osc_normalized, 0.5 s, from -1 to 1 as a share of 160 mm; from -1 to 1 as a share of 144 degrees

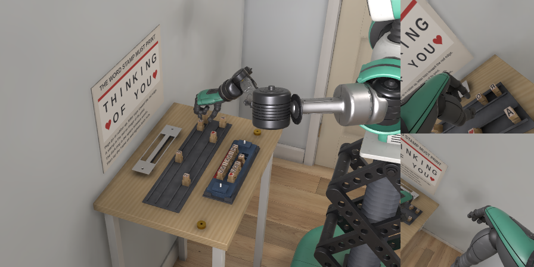R 442 -179 1278, 0 0 -100, 100 0 0, 96, tips 15 -12 123, 21 106 124, 4 106 125, -13 107 122, -28 104 102. L 581 80 917, 16 1 -99, -99 1 -16, 10, tips 15 -29 124, 15 -65 126, 6 -44 74, -10 -40 66, -21 -39 60. Base. Camera 45 1426 1939, 30 -74 -60, -92 -38 0

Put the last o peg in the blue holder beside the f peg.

[0.000, 0.000, 0.000, 0.000, 0.000, 0.000, -1.00, 0.000, 0.000, 0.000, 0.000, 0.000, 0.000, 0.000, 0.000, 0.000, 0.000, 0.000, 0.000, 0.000, 0.000, 0.000, 0.099, -0.077, -0.075, 0.000, 0.000, 0.000, 0.78, 0.000, 0.000, 0.000, 0.000, 0.000, 0.000, 0.000, 0.000, 0.000, 0.000, 0.000, 0.000, 0.000, 0.000, 0.000, 0.000, 0.000, 0.000]
